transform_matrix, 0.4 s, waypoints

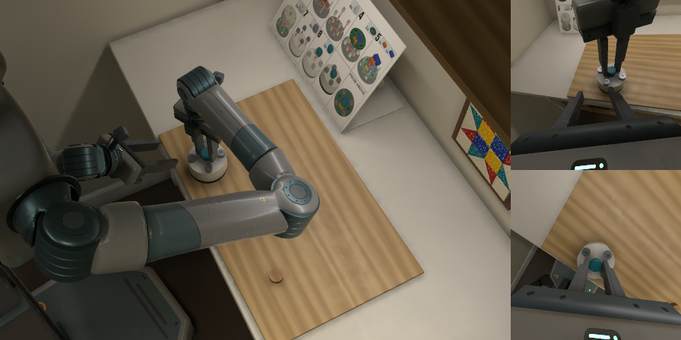R 474 -12 79, -1 0 -100, 30 -95 0, 31. L 379 33 103, 74 6 -67, 9 -100 0, 60. Base. Camera 34 -846 1534, 30 42 -86, 79 -61 -2
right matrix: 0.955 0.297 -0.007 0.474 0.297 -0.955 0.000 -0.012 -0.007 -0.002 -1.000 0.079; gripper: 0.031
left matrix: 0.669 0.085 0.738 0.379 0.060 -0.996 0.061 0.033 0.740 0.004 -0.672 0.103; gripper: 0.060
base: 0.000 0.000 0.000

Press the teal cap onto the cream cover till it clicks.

right matrix: 0.955 0.296 -0.006 0.474 0.296 -0.955 -0.002 -0.013 -0.006 0.000 -1.000 0.086; gripper: 0.022
left matrix: 0.669 0.085 0.739 0.379 0.060 -0.996 0.060 0.033 0.741 0.004 -0.671 0.104
